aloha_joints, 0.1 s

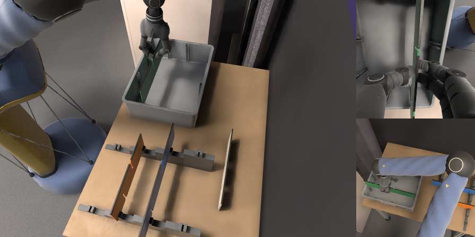R joints -37 136 37 123 -58 27 20, 625 -298 201, -4 8 -100, -76 65 9, 0, tips 0 -10 174, 15 10 176, -15 10 176. Torso joints 604. Base. Camera 362 -1062 928, 23 50 -83, 89 -45 -2
[-0.651, 2.377, 0.646, 2.147, -1.008, 0.475, 0.348, 0.00, 0.000, -0.010, 0.174, 0.015, 0.010, 0.176, -0.015, 0.010, 0.176, 0.604, 0.000, 0.000, 0.000]

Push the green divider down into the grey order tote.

[-0.657, 2.374, 0.641, 2.151, -1.004, 0.465, 0.347, 0.00, 0.000, 0.005, 0.166, 0.015, -0.003, 0.170, -0.015, -0.003, 0.170, 0.604, 0.000, 0.000, 0.000]
